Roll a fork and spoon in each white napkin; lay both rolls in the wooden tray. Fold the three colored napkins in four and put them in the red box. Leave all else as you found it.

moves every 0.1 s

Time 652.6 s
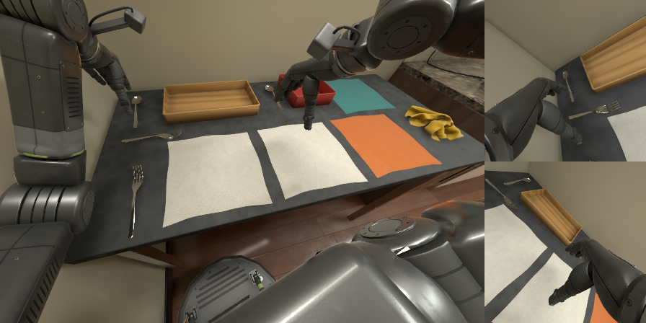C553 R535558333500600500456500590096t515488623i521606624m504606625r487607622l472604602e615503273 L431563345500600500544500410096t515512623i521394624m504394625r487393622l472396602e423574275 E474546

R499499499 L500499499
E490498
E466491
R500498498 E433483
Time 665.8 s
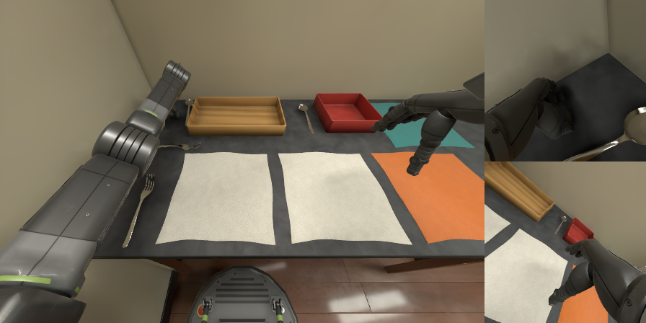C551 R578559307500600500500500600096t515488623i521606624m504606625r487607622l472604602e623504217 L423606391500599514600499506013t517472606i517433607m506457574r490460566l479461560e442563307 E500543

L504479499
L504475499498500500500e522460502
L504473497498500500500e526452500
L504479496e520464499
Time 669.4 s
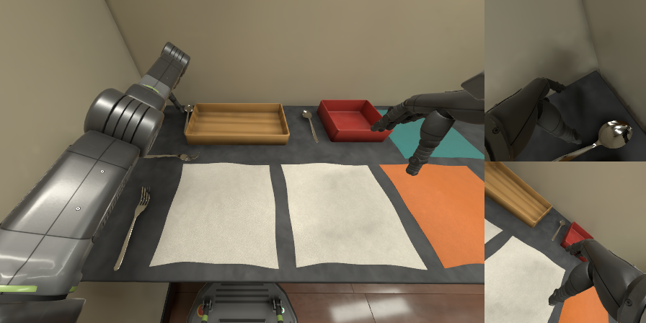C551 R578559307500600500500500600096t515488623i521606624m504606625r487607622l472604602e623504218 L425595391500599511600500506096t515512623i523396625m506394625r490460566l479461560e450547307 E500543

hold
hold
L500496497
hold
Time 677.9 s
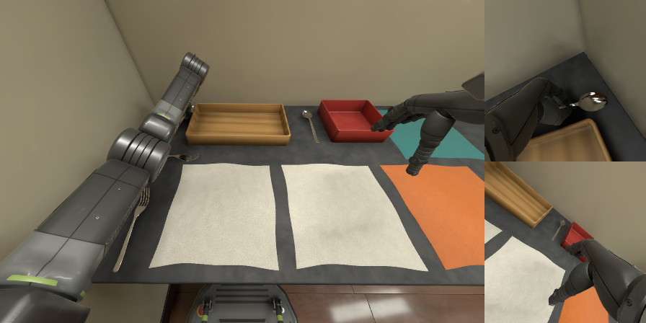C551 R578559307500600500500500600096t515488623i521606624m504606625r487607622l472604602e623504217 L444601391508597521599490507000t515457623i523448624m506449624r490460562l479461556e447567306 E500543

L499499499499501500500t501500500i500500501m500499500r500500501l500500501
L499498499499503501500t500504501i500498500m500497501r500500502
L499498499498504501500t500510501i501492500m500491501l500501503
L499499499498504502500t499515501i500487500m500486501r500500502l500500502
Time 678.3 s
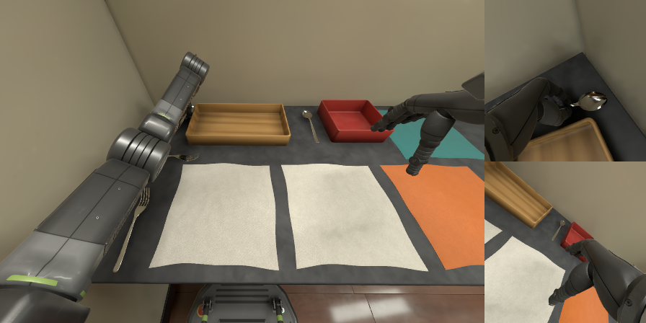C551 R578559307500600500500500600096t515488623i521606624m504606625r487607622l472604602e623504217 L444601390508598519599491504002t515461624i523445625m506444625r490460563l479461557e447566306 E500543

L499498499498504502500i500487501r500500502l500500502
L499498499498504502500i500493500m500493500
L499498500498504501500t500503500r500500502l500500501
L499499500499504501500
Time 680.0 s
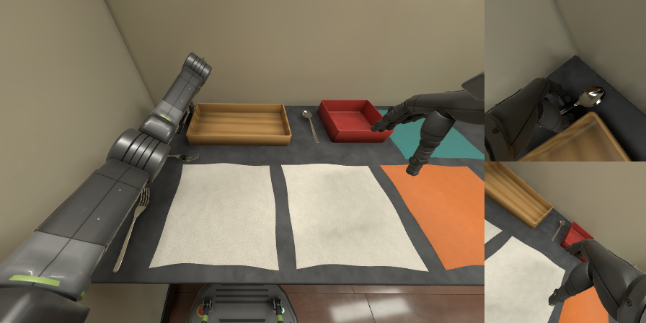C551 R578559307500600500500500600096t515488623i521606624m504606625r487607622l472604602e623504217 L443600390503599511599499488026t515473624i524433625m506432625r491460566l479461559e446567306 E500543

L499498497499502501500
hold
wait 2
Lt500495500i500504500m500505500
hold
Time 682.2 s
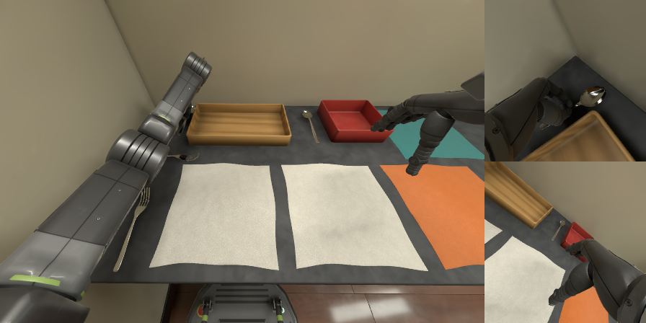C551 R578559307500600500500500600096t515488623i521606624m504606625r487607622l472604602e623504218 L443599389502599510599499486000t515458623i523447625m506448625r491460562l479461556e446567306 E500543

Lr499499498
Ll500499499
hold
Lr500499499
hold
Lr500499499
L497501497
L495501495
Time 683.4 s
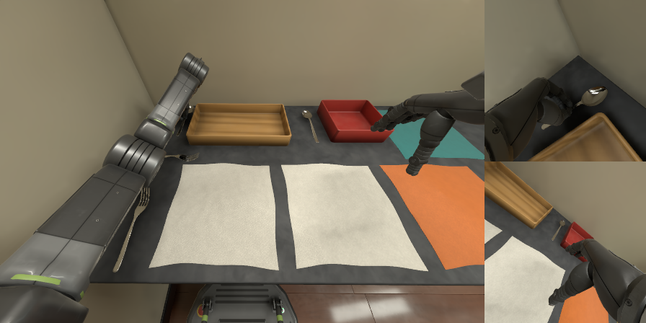C551 R578559307500600500500500600096t515488623i521606624m504606625r487607622l472604602e623504218 L441599387502599511599500487000t516458623i523447625m506449624r490458559l479459554e442571305 E500543

L489502491t500494498r500499498
L489501490499499500500r500499498
L489502490499498500500l500500499
L488502490i499502499
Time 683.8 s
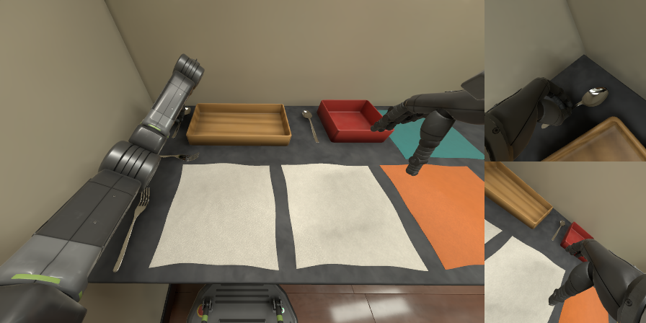C551 R578559307500600500500500600096t515488623i521606624m504606625r487607622l472604602e623504218 L438599384502599511599500489000t516458623i523448624m506448625r490457557l478459552e438574304 E500543

L488502490499498499500
L488502490r500500499
L489502490500498500500
L490501491e488505496
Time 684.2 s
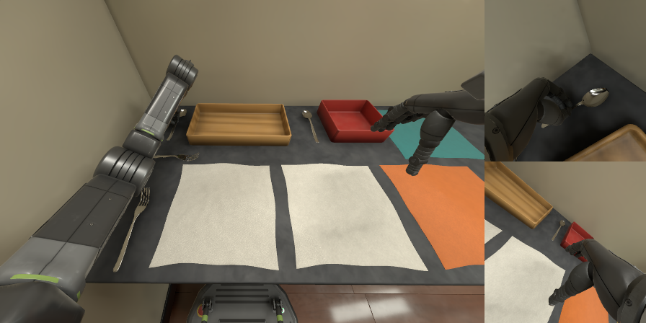C551 R578559307500600500500500600096t515488623i521606624m504606625r487607622l472604602e623504218 L434599381502599511600499491000t516458623i523448624m506448625r490457556l478459551e434577303 E500543

L492499493e478493498
L491501493499499500500e469483499
L490502493e471482499
L491502493499498499500e480489497
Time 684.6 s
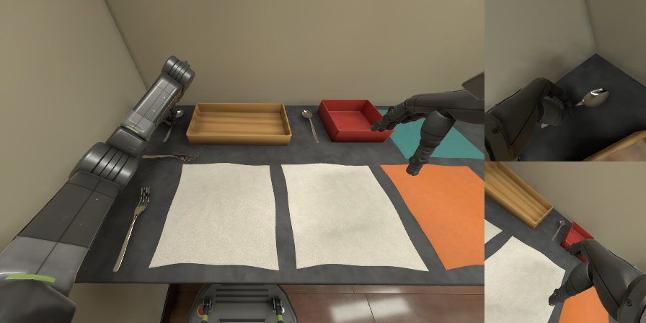C551 R578559307500600500500500600096t515488623i521606624m504606625r487607622l472604602e623504218 L431599378501599511600500492000t516457623i523447624m506448625r490457556l478459551e425573302 E500543

L495502495e490495498
L497502497
hold
hold
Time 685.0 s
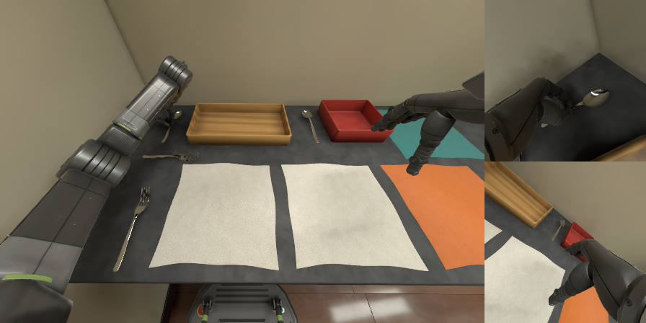C551 R578559307500600500500500600096t515488623i521606624m504606625r487607622l472604602e623504218 L430599378502599510600499493000t516457623i523447624m506448625r490457556l478459551e422571302 E500543

L498501498
L498500498
L498499498
L499498499
L499497499
L499496499e497495500
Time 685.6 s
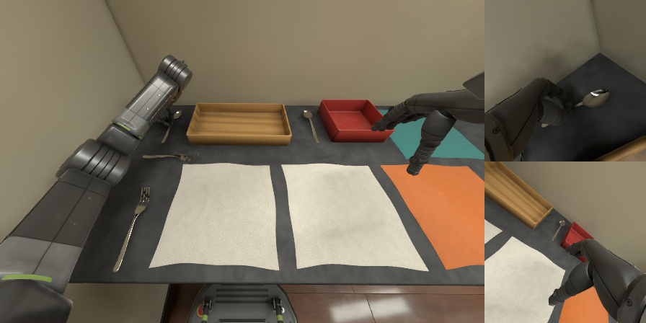C551 R578559307500600500500500600096t515488623i521606624m504606625r487607622l472604602e623504217 L430598377502599510600499493000t516457623i523447624m506449624r490457556l478459551e422571302 E500543

L499496499t500497499i500501500m500502499e497494500
L499496499t500496499i500502500m500502499r499500500e498494500
L500497499t500495498i500503499m500503498e499496500
L499498499
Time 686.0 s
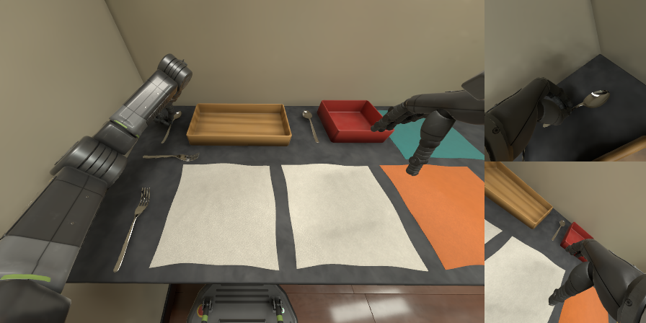C551 R578559307500600500500500600096t515488623i521606624m504606625r487607622l472604602e623504218 L430597377502599510600499494000t516457623i524448625m506450624r490457556l478459551e421569302 E500543

Li499503499
Lm500503499
R499497499 L499497499t500496499r500499499l500499499
R499491498e505500502 L499490498t500501500i500500499m500501500r501500500l501500500e503494498
R499482497501500500500e509495503 L500480498501500500500i501500500r500501502l501501502e510489496
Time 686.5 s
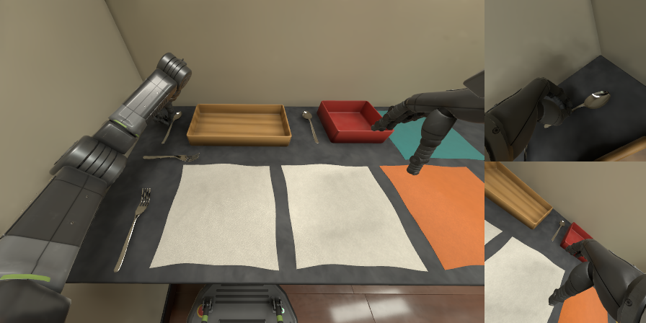C551 R578558307500600500500500600096t515488623i521606624m504606625r487607622l472604602e624506218 L430596378502599510600499493000t516458623i523447624m506450625r490457556l478458551e421570302 E500543

R500474497e509487503 L500472498i500500501r500501503l501501503e517485494
R500471497e505480503 L500471498i500501500r500501503e522485494
R499473499e503478504 L499474499i499501500l500500502e523485495
R499478501e502478505 L499480500e522485495
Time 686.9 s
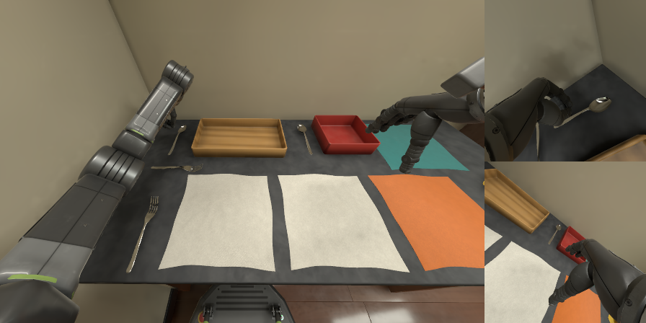C548 R578559313500600501500499600096t515488623i521606624m504606625r487607622l472604602e626510225 L430596384502599511600498493000t516459623i523447625m506450624r490458559l478459554e428575307 E500543

R499486502499500500500e502481505 L499489501r500500501e521488495
Re502490505 L499497500499500500500e517497496
hold
hold
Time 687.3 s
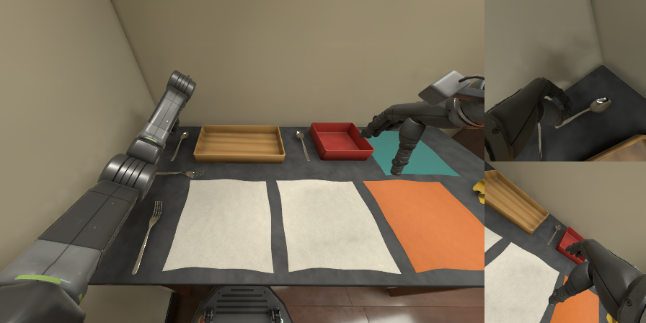C547 R578562316500600499500501600096t515488623i521606624m504606625r487607622l472604602e627511229 L430601386502600509600498493000t516459623i523447625m506450624r490458560l478459555e435577307 E500543

hold
hold
hold
Lt500501501i501496501m500501499
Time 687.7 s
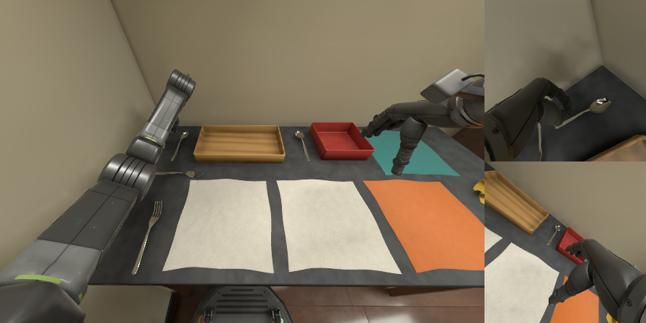C547 R578562316500600500500500600096t515488623i521606624m504606625r487607622l472604602e627511229 L430600386502600510600498493000t516459623i523447625m506450624r490458560l478459555e435577307 E500543

Lt499512503i501483503m499508490r500501501
Lt499529504i498465503m498512473r500500502l501501501
Lt498539502i494458499m499508460r500500502l500500502
Lt500537498i492467496m501500466r500499503l500500502
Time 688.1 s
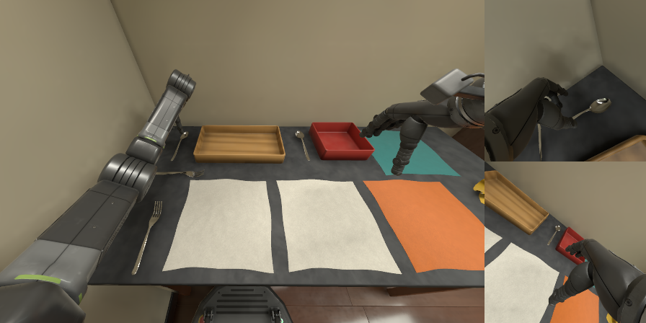C547 R578562316500600500500500600096t515488623i521606624m504606625r487607622l472604602e627511229 L430600386502600510600499493044t514493627i520406628m505462588r490459562l478460556e435577307 E500543

Lt501526496i495482495m502495480r500500502l500500502
Li497493497m501497494r500500502
Lt500506498m500498497l500500501
Lm500499498r500501501l500500501
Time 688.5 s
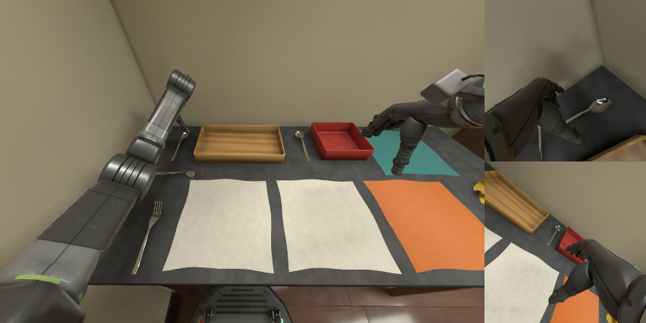C547 R578562316500600500500500600096t515488623i521606624m504606625r487607622l472604602e627511229 L430600386502600510600498493069t515511623i516399625m506457575r490459565l478460558e435577307 E500543

Lr500501501
hold
Lr500501501l501501501
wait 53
L499501499t500489501i500505500
L499504498t500484501i500511500
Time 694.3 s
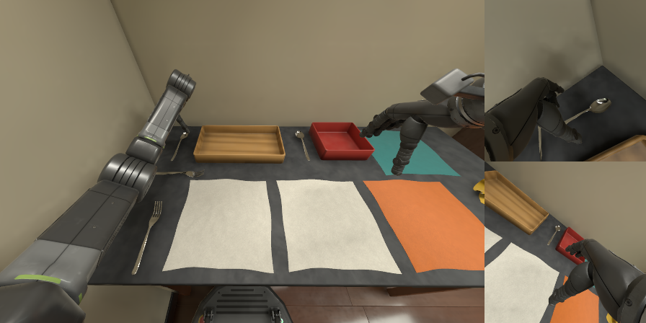C547 R578562316500600500500500600096t515488623i521606624m504606625r487607622l472604602e627511229 L430600386502600510600498493066t515509623i516400626m506457574r490460566l479461559e435577307 E500543

L499506498t500485498
L499506498t500488491i500506497
L499506499501500501500t500488483i499507489
L499507498t500491486i500512483
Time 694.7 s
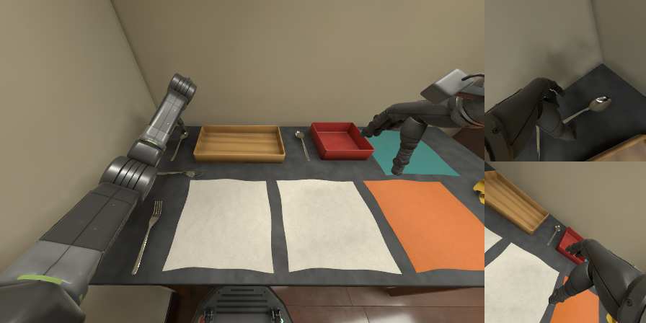C547 R578562316500600500500500600096t515488623i521606624m504606625r487607622l472604602e627511229 L430603386502599510600499493039t516489615i515414622m506457574r490460566l479461559e435579306 E500543

L499508498t501490491i501510485
L499509498t501489497i501510493
L499509498t501494499i501507499
L499510498500499500500i500501499m500500499r500499499
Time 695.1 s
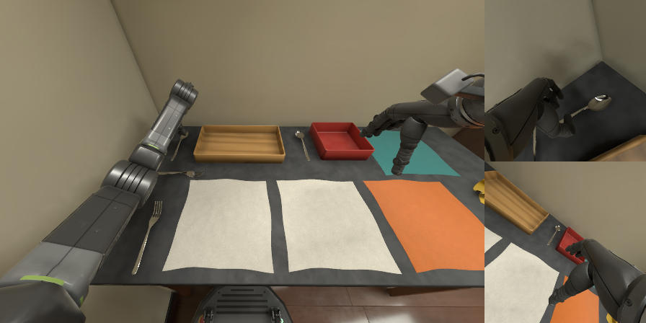C547 R578562316500600500500500600096t515488623i521606624m504606625r487607622l472604602e627511229 L430607385501599510600500493020t517477606i517428608m506457574r490460566l479461559e434582305 E500543

L499510498t499503500i500502500m500499500r500499500
L500511498t500501500i501504500m500500501
L500510498t500499500m500500501
L500509498t501496500
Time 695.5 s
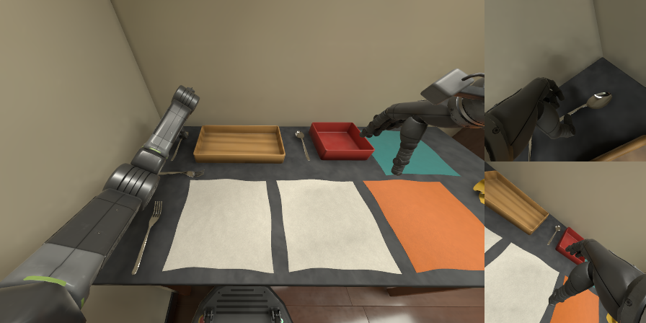C547 R578562316500600500500500600096t515488623i521606624m504606625r487607622l472604602e627511229 L430611385501599510600500494020t516478606i517431608m506456574r490459566l479461559e435584305 E500543

L499508498501500501500t500498499i500502499m500500499
L499508498t500499500i499500500
L499507498i500501500
L499506498t500498500i500503499m500500499r500500498l500500499
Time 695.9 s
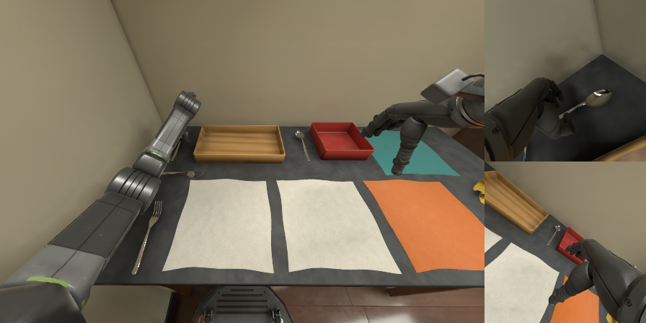C547 R578562316500600500500500600096t515488623i521606624m504606625r487607622l472604602e627511229 L430614385500599511600501494016t517475606i517432608m506456574r490459566l479461559e435586304 E500543

L499506498t500499500i500499500m500500501r500501500l500500501
L499505499i500499500m500500501
L499503499l500500501
hold
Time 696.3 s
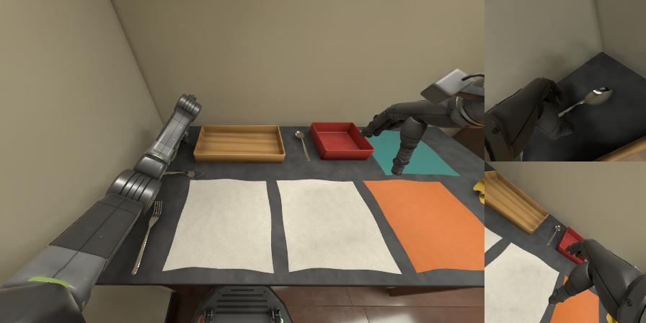C547 R578562316500600500500500600096t515488623i521606624m504606625r487607622l472604602e627511229 L430617384500599511600501494015t517474606i517432607m506457574r490460566l479461560e435587303 E500543

hold
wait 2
L499500499
L499502499
L499504499
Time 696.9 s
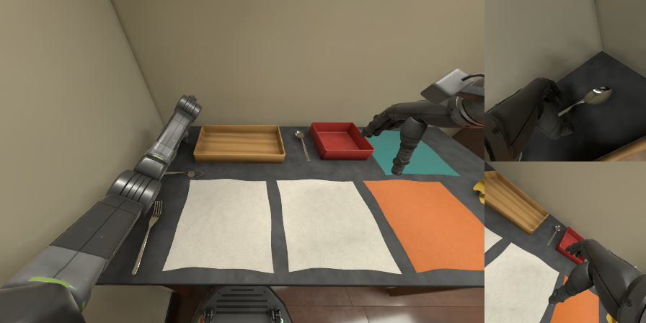C547 R578562316500600500500500600096t515488623i521606624m504606625r487607622l472604602e627511229 L430618384500599511600501494015t517474606i517432607m506457574r490460566l479461560e435588303 E500543

L499504499
L499504499
L499504499
L499505499
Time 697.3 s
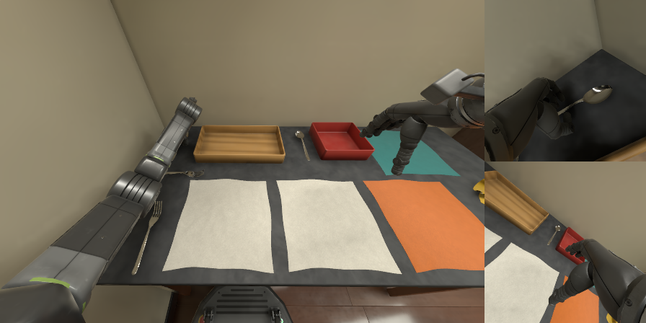C547 R578562316500600500500500600096t515488623i521606624m504606625r487607622l472604602e627511229 L430620384500599511600501494015t517474606i517432607m506457574r490460566l479461560e435588303 E500543

L499505499
L499505499
L499505499
L499504499
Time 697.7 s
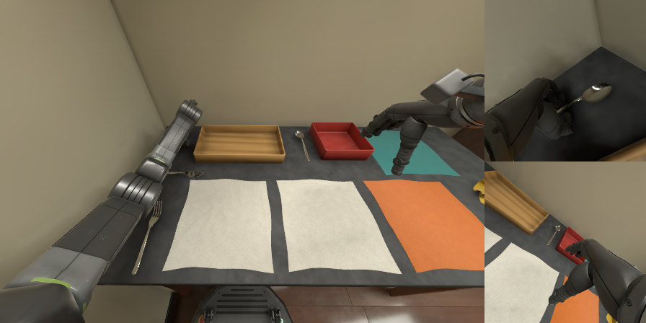C547 R578562316500600500500500600096t515488623i521606624m504606625r487607622l472604602e627511229 L430622384500599511600501494015t517474606i517432607m506457574r490460566l479461560e435589302 E500543

hold
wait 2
L499497499
L499496499
L499496499
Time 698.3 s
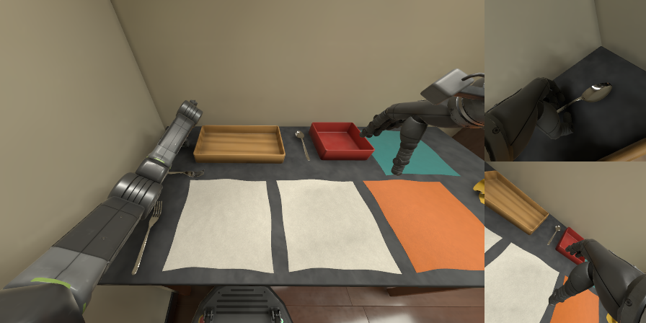C547 R578562316500600500500500600096t515488623i521606624m504606625r487607622l472604602e627511229 L430622384500599511600501494015t517474606i517432607m506457574r490460566l479461560e435589302 E500543

hold
hold
hold
Lt501495500i500505500
hold
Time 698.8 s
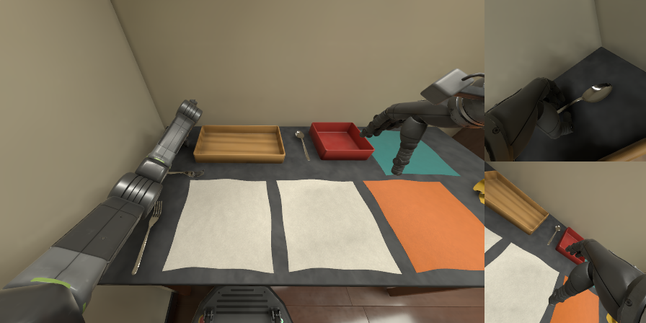C547 R578562316500600500500500600096t515488623i521606624m504606625r487607622l472604602e627511229 L430622384500599511600501494011t517472606i517435608m506457574r490460566l479461560e435589302 E500543

Li501505500
Lt500498500i500505500
Li500505500
Lt500498500i500505500
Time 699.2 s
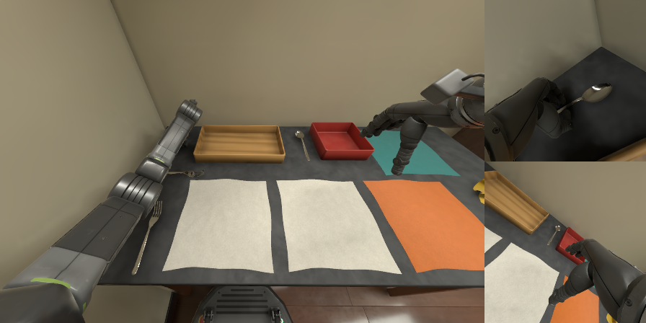C547 R578562316500600500500500600096t515488623i521606624m504606625r487607622l472604602e627511229 L430622384500599511600501494005t517469606i518440608m506457574r490460566l479461560e435589302 E500543

Lt500497500i500505500
Lt500496500i500505500
Lt500496500i501505500
Lt500497500i501505500
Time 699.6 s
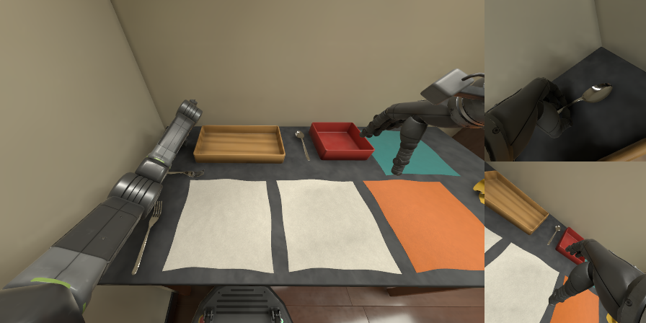C547 R578562316500600500500500600096t515488623i521606624m504606625r487607622l472604602e627511229 L430622384500599511600501494000t517465607i519446608m506457574r490460566l479461560e435589302 E500543

Lt500499500i500501500
Lt500500499i500502498m500500499l500500499
Lt501498498i501504497m500500497r500500498l500500497
Lr500500497l501500497
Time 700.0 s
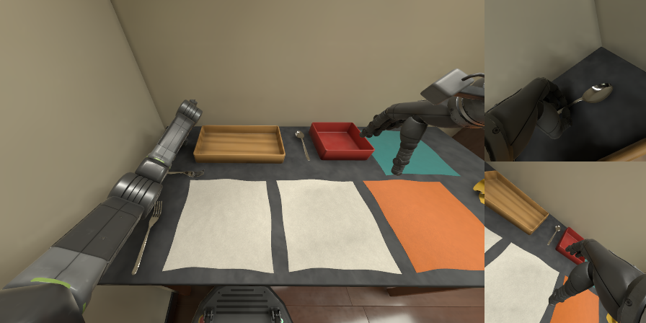C547 R578562316500600500500500600096t515488623i521606624m504606625r487607622l472604602e627511229 L430622384500599511600501494000t518465606i519447608m506457572r490460565l479461558e435589302 E500543

Lt501496498i501504498m500500497r500500497
Lm500500497r500500497l501499497
Lt500496499m500500497r500500497
Li500504498m500500497l500500498
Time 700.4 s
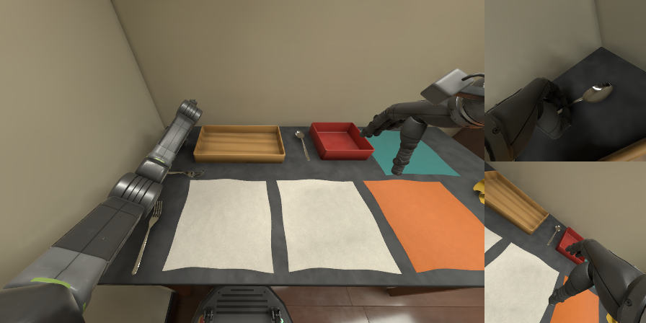C547 R578562316500600500500500600096t515488623i521606624m504606625r487607622l472604602e627511229 L430622384500599511600501494000t518464606i520447608m506456569r491460561l479460555e435589302 E500543

Lm500500497r500499498l500499498
hold
hold
L499497499m500499499r499499499
L499494499
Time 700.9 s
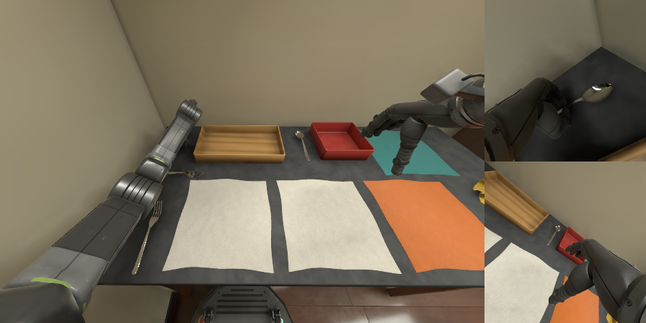C547 R578562316500600500500500600096t515488623i521606624m504606625r487607622l472604602e627511229 L430622384500599511600501494000t518464606i519447608m506456566r490459559l479459553e435589302 E500543

L499491499
L499491499
L499491499
L499491499
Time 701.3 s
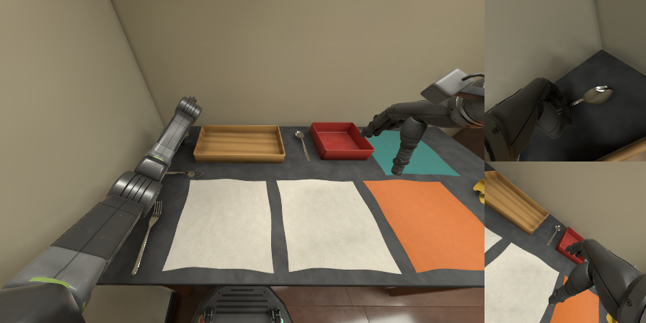C547 R578562316500600500500500600096t515488623i521606624m504606625r487607622l472604602e627511229 L430619384500599511600501494000t518464606i519447608m506456565r490459559l479459553e435588303 E500543

L499491499
L499491499i501505496m500500499r500499499l500500499
L499492500
L499492499
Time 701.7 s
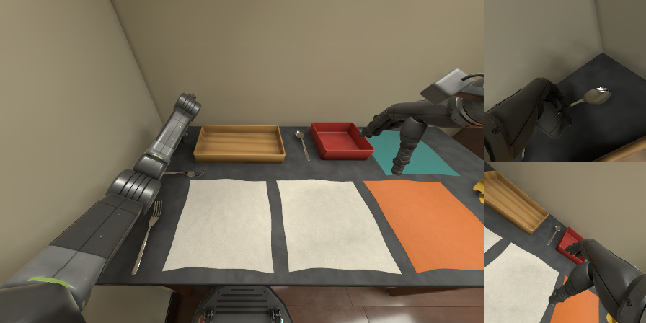C547 R578562316500600500500500600096t515488623i521606624m504606625r487607622l472604602e627511229 L430616384500599511600501494000t518464606i519447608m506455565r490459558l478459553e435587303 E500543

Lt500496498i501505497m500500498r500499498l500499499
hold
L499499499
hold
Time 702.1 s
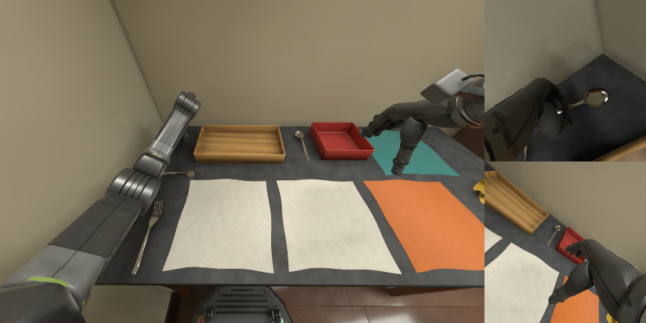C547 R578562316500600500500500600096t515488623i521606624m504606625r487607622l472604602e627511229 L430615384500599511600501494000t518465607i519448607m506455563r490457556l478458551e435587303 E500543

hold
Rm500499500
Ri498500500m500485500r500492501l500499501 Lt501495497i501503499m500499500l500500499
Ri496500500m500453485r500462496l502480507
Ri495500500m501446465r502438471l505448498
Rm502461454r502449450l507439471
